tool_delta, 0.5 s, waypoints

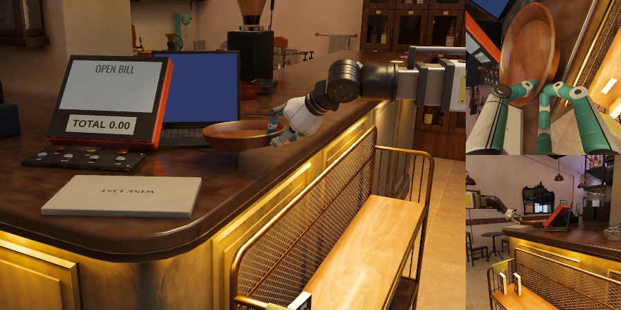R 104 327 1185, -53 66 53, 47 75 -46, 7, tips 0 -18 146, 6 6 141, -6 6 141. Camera 1583, 0 30 95, 100 0 0

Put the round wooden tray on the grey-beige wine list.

R433503493501491493493t500515492i492493495m508492495
